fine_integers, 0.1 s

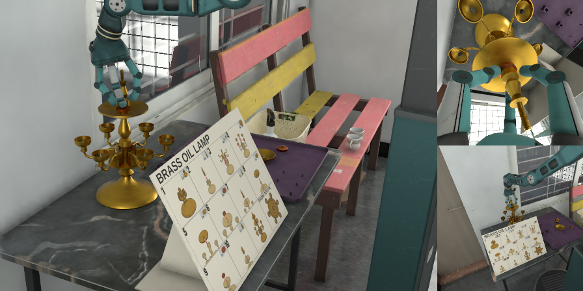R 554 271 269, -27 -5 -96, -95 -17 27, 38, tips 0 -27 152, 24 14 152, -24 14 153. Base. Camera -355 1245 718, 49 -77 -40, -84 -55 3
55379,27090,26909,22362,-18803,-2572,3834,0,-2740,15210,2355,1360,15217,-2409,1391,15269,0,0,0

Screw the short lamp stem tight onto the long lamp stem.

55394,27070,26903,22324,-18854,-2649,3744,0,-2668,15215,2272,1291,15215,-2351,1327,15298,-7,0,-4
